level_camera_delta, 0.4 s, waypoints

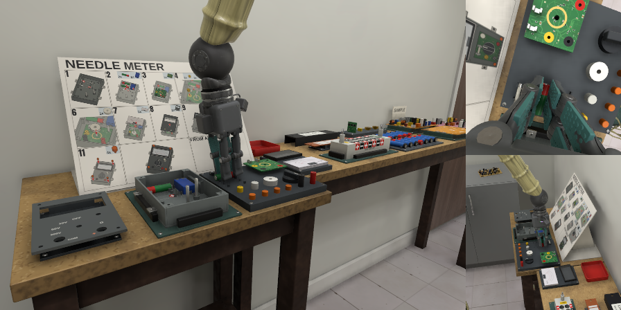R -7 195 617, 15 98 10, 55 0 -84, 13. Camera 219, 0 26 97, 100 -2 0

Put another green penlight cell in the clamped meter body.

R482459486500500500487
